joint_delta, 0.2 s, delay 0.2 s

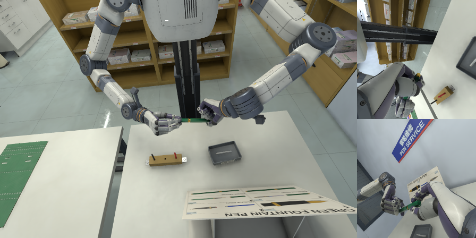R joints 5 43 -45 103 -1 22 105, 435 -48 236, 0 99 -12, 96 4 29, 7, tips 15 33 124, 24 55 125, 6 56 125, -10 43 56, -22 42 50. L joints 59 36 -77 92 -69 78 31, 438 44 210, 13 -65 -75, 99 1 16, 0, tips 36 -57 108, 21 -42 63, 5 -40 64, -10 -37 59, -22 -37 55. Torso joints 906. Base. Camera 863 4 755, -64 -7 -76, 2 99 -11

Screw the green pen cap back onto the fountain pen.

R504465518442464610432524t501489500i500514500m500515500r501497503l500498503 L500499500499500500500500t494476472i499503501m500500500r500500501l500500500 B500500500
